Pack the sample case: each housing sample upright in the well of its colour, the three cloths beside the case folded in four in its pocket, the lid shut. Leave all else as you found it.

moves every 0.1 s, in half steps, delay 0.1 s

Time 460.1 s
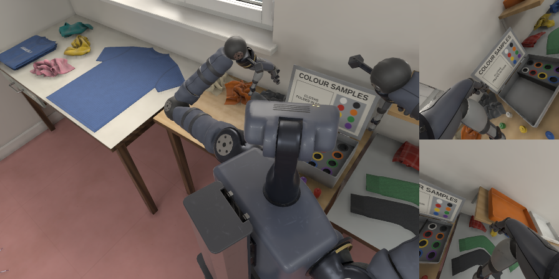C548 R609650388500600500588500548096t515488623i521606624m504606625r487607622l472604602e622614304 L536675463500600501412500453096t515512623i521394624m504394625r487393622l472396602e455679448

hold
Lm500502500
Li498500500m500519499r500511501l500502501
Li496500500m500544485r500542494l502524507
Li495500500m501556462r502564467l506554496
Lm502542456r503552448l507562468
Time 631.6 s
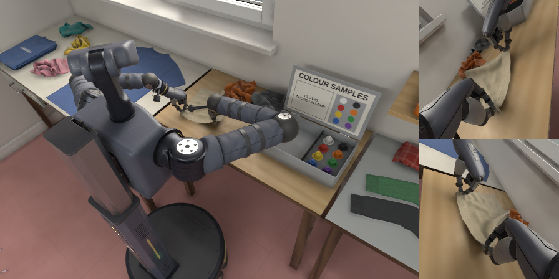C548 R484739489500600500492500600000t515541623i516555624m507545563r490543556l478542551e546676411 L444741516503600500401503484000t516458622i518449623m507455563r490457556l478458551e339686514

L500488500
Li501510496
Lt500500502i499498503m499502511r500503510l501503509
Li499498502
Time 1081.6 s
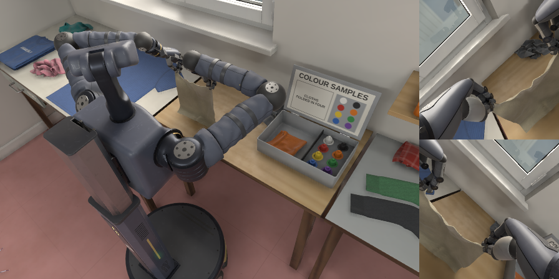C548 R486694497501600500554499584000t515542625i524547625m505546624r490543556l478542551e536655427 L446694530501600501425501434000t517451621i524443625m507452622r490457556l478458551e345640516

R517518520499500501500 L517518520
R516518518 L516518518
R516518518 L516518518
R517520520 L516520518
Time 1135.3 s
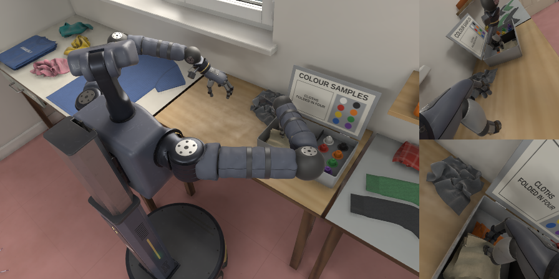C548 R558737457482597483572525565001t516541622i524557625m507557625r490543556l478542551e553668369 L493717508500600500402500522061t515491624i524416625m506415625r490460566l479461560e393652527

R501500499500510500500
R506500503500502497500t501509496i499495498m499494497r500499502l500499501
R507500507501494496500t500498500i499501500m499500499r500499504l501497503
R510498510504488496500t499486502i500510501m499510501r500498508l501498507
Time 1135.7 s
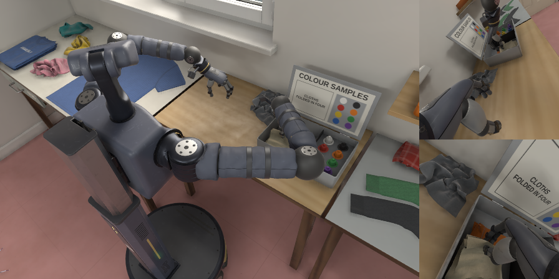C548 R558737457482597485576524560001t516541622i524557625m507557625r490543556l478542551e553668369 L493717508500600500402500522061t515491624i524416625m506415625r490460566l479461560e393652527

R511494511506486494500t499489502i500506501m499506501r500499505
R514492514507486493500t500483502i500512501m500513501
R517490517507486493500t500495501i500503500m500503500r500500502l500500502
R517488517507488493500t500492500i500507500m500507500
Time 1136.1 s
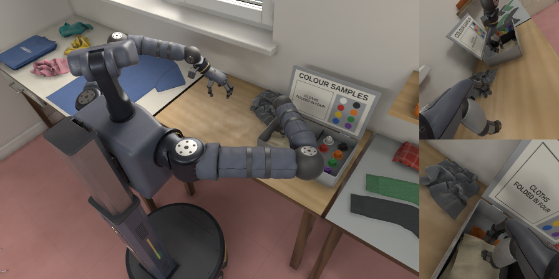C548 R561736459487598487571518568021t515529624i524565626m506565625r490541563l479539558e553668369 L493717508500600500402500522061t515491624i524416625m506415625r490460566l479461560e393652527

R517488517507490493500m500504500r500500502
R513490515507490493500l500500501
R510490513507492493500r500499501
R506484506507496496500r500499501
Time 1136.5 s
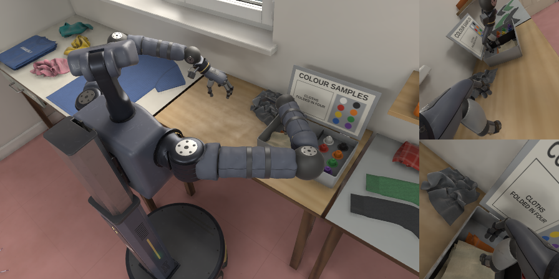C548 R565734463493599491566511574035t515522624i524572626m506572625r490541565l478539559e553668369 L493717509500600500402500522061t515491624i524416625m506415625r490460566l479461560e393652527

R501478501506498497500t500499500i500501500m500501500
R499470499
R496464496503500497500t500497500i500503500m500503500
R491458494504500496500
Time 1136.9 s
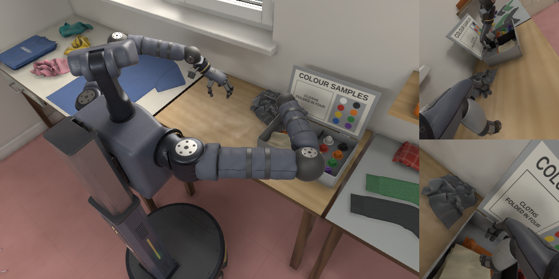C548 R565729464496600495565507576037t515521624i524573626m506573625r490540566l478539560e553667367 L493717508500600500402500522061t515491624i524416625m506415625r490460566l479461560e393652527

R487456493504500496500t501497500i500503500m500503500
R486454492504500496500t501496500i500504500m500504500
R484454493504500496500
R484462496503500497500t500496500i500504500m500504500
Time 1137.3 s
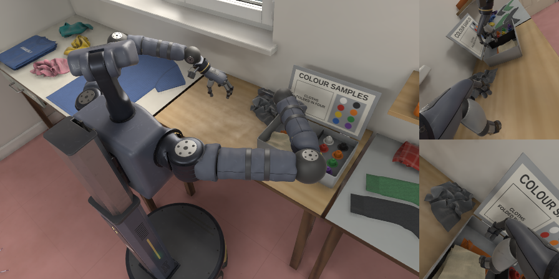C548 R563720463499600498565502576044t515518624i524576626m506577625r490540566l478539560e552665364 L493717508500600500402500522061t515491624i524416625m506415625r490460566l479461560e393652527

R487472496
R493486499
R497496500
hold
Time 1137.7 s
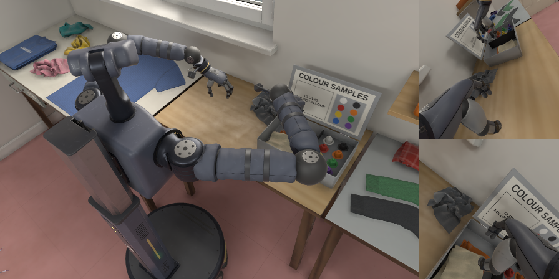C548 R561714462500600499565500576051t515514624i524580626m506580625r490540566l478539560e552664362 L493717508500600500402500522061t515491624i524416625m506415625r490460566l479461560e393652527

hold
R497500503
R492498506501502501500t500499500
R485498513501504501500e502492518
R478498520500504503500i500501500m500501500
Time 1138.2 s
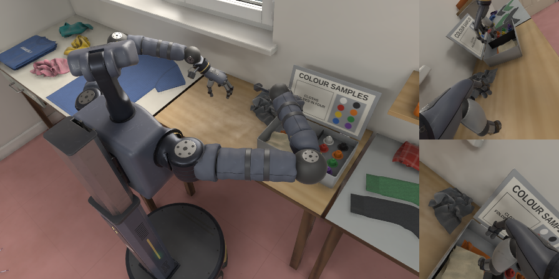C548 R560714462500600500565500576052t515514624i524580626m506580625r490540566l478539560e552664363 L493717508500600500402500522061t515491624i524416625m506415625r490460566l479461560e393652527

R472496526500506503500t500499500
R471498527500506503500t500499500i500501500m500501500
R469498529500506503500
R471498527500508503500t500499500i500501500m500501500
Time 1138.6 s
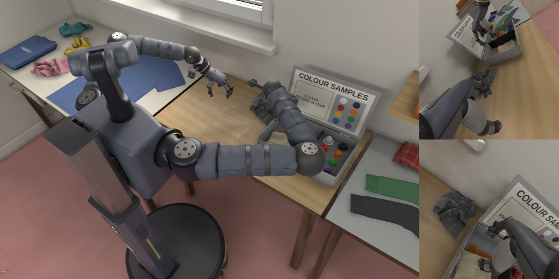C548 R554714467498600500568502573053t515513624i524581626m506581625r490540566l478539560e553663369 L493717509500600500402500522061t515491624i524416625m506415625r490460566l479461560e393652527

R471500527500508503500t500499500
R471502527500506503500i500502500m500501500
R471502527499506504500t500499500i500501500
R469504529500506506500t500499500i500501500m500501500
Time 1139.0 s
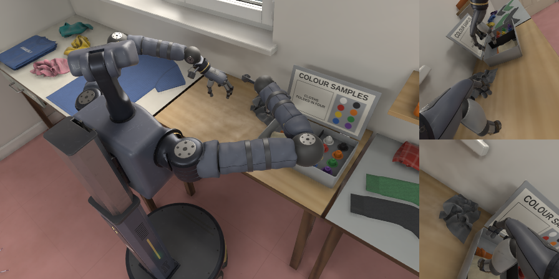C548 R547714474495600500572503569055t515512624i524582626m506582625r490540566l478539560e553663379 L493717509500600500402500522061t515491624i524416625m506415625r490460566l479461560e393652527

R469510531501506507500e498496540
R468516533500506506500t500499500i500501500m500501500 Le501492499
R469518531500506506500t500499500m500501500
R471524527501506507500t500498500i500501500m500501500
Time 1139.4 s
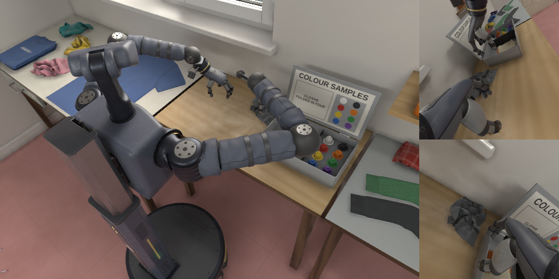C548 R541716480491600500575506566057t515511624i524583626m506583625r490540566l478539560e553662386 L493717509500600500402500521061t515491624i524416625m506415625r490460566l479461560e393652527

R478526523501508507500m500501500
R482528519500506506500t500499500
R489528511500504503500
R496528504501504501500
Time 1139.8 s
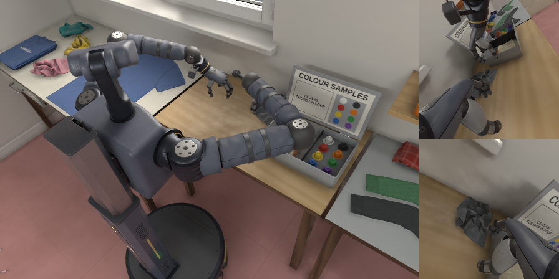C548 R536721485487599501577510562059t515509624i524584626m506584625r490540566l478539560e552665393 L493717509500600500402500522061t515491624i524416625m506415625r490460566l479461560e393651527

R500532500501502501500
R500536500
R500540500
R500542500
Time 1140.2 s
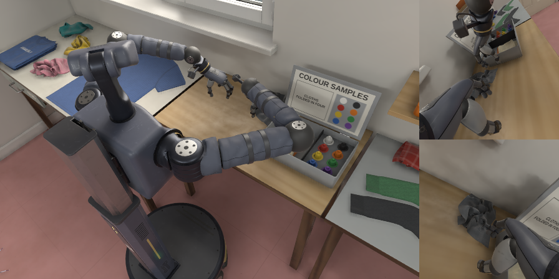C548 R535728486486599502578510561059t515509624i524584626m506584625r490540566l478539560e552669394 L493717508500600500402500522061t515491624i524416625m506415625r490460566l479461560e393651527

R500542500
R500538500
R500526500
R499518501
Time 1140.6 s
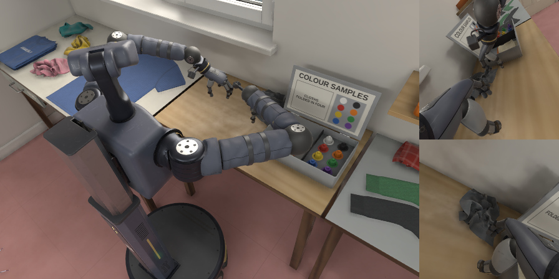C548 R536737486486599502578510561059t515509624i524584626m506584625r490540566l478539560e551674394 L493717509500600500402500522061t515491624i524416625m506415625r490460566l479461560e393651527

R500520500e499502504
R499526499
R500526500
R500524500
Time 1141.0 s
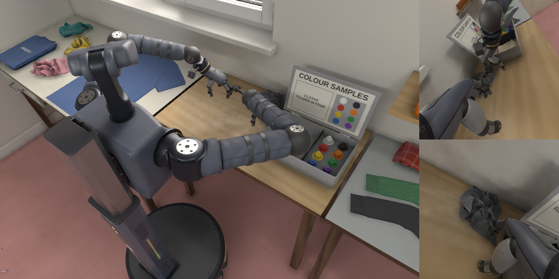C548 R536741486486599502578510561059t515509624i524584626m506584625r490540566l478539560e551674395 L493717509500600500402500522061t515491624i524416625m506415625r490460566l479461560e393651527

R500518500
R499512499
R497506497
R497502494
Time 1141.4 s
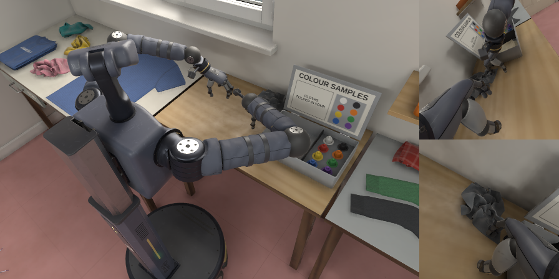C548 R535745486486599502578510561059t515509624i524584626m506584625r490540566l478539560e551677395 L493717509500600500402500522061t515491624i524416625m506415625r490460566l479461560e393651527

R491502489
R487502485
R484502482
R483502480
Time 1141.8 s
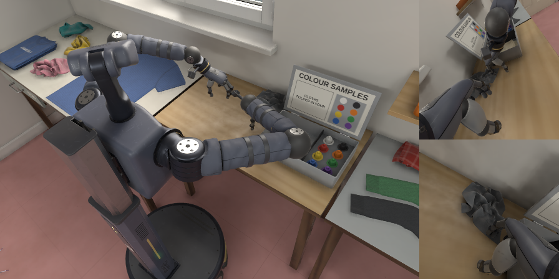C548 R533746483486599502578510561060t515509624i524584626m506584625r490540566l478539560e551677393 L493717509500600500402500522061t515491624i524416625m506415625r490460566l479461560e393651527

R481502479
R481502479
R480502478
R479500479
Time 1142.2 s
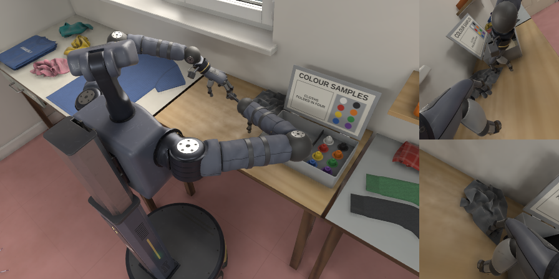C548 R530746479486599502578510561060t515509624i524584626m506584625r490540566l478539560e552677391 L493717508500600500402500522061t515491624i524416625m506415625r490460566l479461560e393651527

R480500480e501498493
R481502479e503494491
R481502479
R480500480
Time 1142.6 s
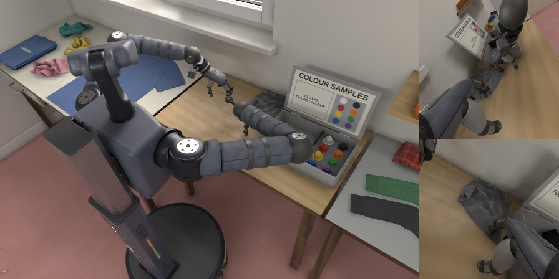C548 R526746475486599502578510561060t515509624i524584626m506585625r490540566l478539560e552677389 L493717509500600500402500522061t515491624i524416625m506415625r490460566l479461560e393651527

R480502480
R480502480
R480500480
R480500480m499499500
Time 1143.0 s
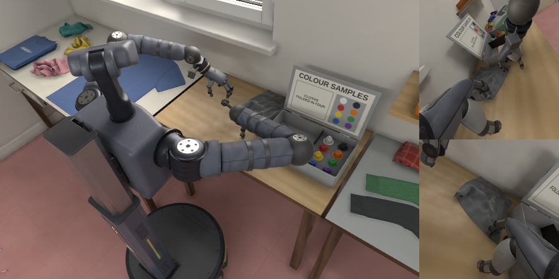C548 R522746471486599502578510561060t515509624i524584626m506585625r490540566l478539560e552678388 L493717509500600500402500522061t515491624i524416625m506415625r490460566l479461560e393651527

R481502479
R481502479
R480500480
R479500482
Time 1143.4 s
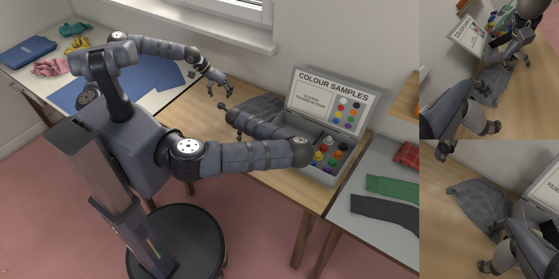C548 R517746466486599502578510561060t515509624i524584626m506584625r490540566l478539560e552679386 L493717509500600500402500522061t515491624i524416625m506415625r490460566l479461560e393651527

R480502483
R484502485m501500501
R489500489
R493500493e501492501
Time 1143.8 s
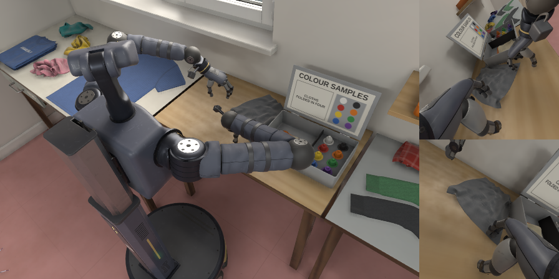C548 R514746463486599502578510561059t515509624i524584626m506584625r490540566l478539560e552679385 L493717509500600500402500522061t515491624i524416625m506415625r490460566l479461560e393651527

R497502497m500499500e501494501
hold
hold
hold
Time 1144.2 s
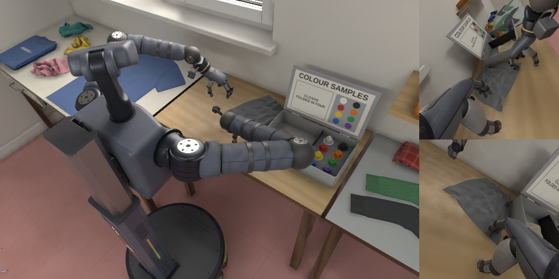C548 R513745462486599502578510561059t515509624i524584626m507584625r490540566l478539560e552679385 L493717509500600500402500522061t515491624i524416625m506415625r490460566l479461560e393651527

L500504500500498500500
L503508500500494500500
L506518500497488503500
L508526500496484504500
L508532500496480504500
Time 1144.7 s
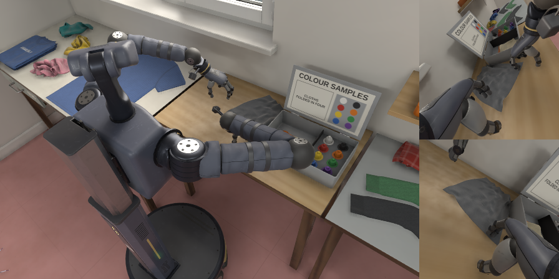C548 R513745462486599502578510561059t515509624i524584626m506584625r490540566l478539560e552679385 L493719509499600499401499517061t515491624i524416625m506415625r490460566l479461560e394651527

L508536500494476506500
L508538500494474506500
L511538500494474506500
L511538500494476506500e528502494
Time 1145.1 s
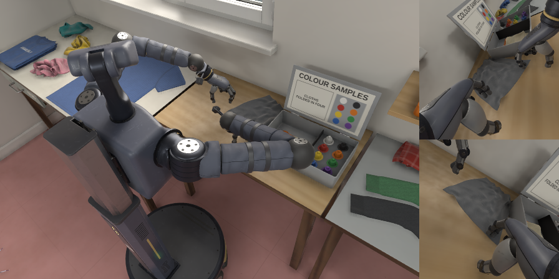C548 R513746462486599502578510561059t515509624i524584626m506584625r490540566l478539560e552679385 L495727508495600494400496500061t515491624i524416625m506415625r490460566l479461560e398652526

Rm499500500 L510538499494476506500
L508532500496478504500
L507528501496480504500
Rm500501500 L506520500497486503500
